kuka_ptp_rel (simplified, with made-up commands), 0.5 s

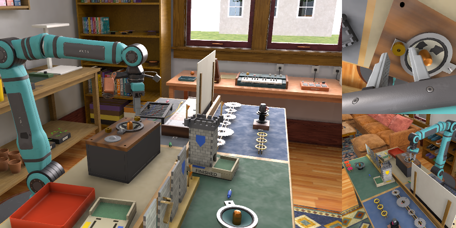R joints 8 -12 108 0 86 153, 502 -70 194, 0 0 -100, 31 -95 1, 33. Base. Camera 697 -1325 604, -4 95 -32, 100 5 0

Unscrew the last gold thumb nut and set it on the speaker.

PTP_REL {A1 0.18, A2 0.20, A3 2.42, A4 0.34, A5 -2.32, A6 -0.14}
